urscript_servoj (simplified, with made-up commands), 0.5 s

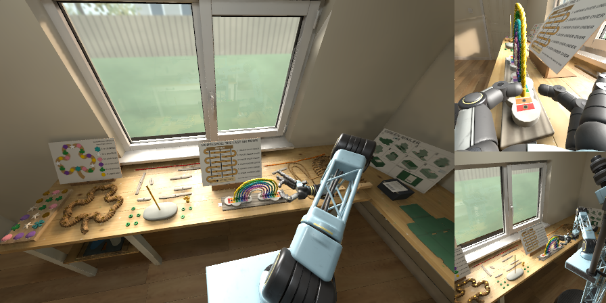R joints 49 68 -4 95 58 97 -80, 547 -257 76, 30 95 -11, 95 -29 5, 28, tips 0 -26 158, 30 125 157, 0 25 160, -30 125 157. Torso joints 505. Base. Camera 23 187 906, 75 -14 -65, -19 -98 0
servoj([0.8530, 1.1889, -0.0733, 1.6514, 1.0061, 1.6854, -1.4038])
rq_move(209)
set_thumb([0.000, -0.026, 0.158])
set_index([0.030, 0.125, 0.157])
set_middle([0.000, 0.025, 0.160])
set_ring([-0.030, 0.125, 0.157])
set_torso([0.505])
set_base([0.000, 0.000, 0.0000])

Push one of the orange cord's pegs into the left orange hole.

servoj([0.6281, 1.2321, -0.0971, 1.1494, 0.6179, 1.8139, -1.4818])
rq_move(208)
set_ring([-0.030, 0.124, 0.158])
set_base([0.000, 0.000, 0.0002])
